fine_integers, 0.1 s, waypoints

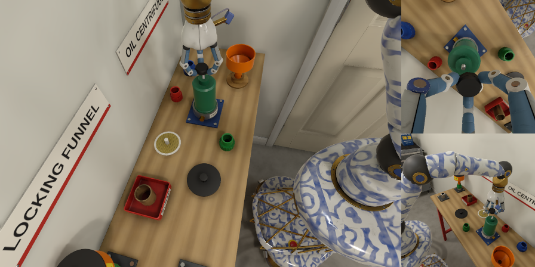R 477 -306 232, 0 0 -100, -2 100 0, 32, tips 0 -24 146, 22 13 146, -20 12 146. Base. Camera 474 164 665, 3 -51 -86, -100 4 -6
47675,-30612,23249,-302,31391,44,3248,0,-2363,14587,2241,1268,14572,-2010,1186,14593,0,0,0

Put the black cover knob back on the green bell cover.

47179,-32107,22265,-2980,31247,16,1834,0,-546,13709,-91,-68,13293,227,-165,13301,32,62,-6
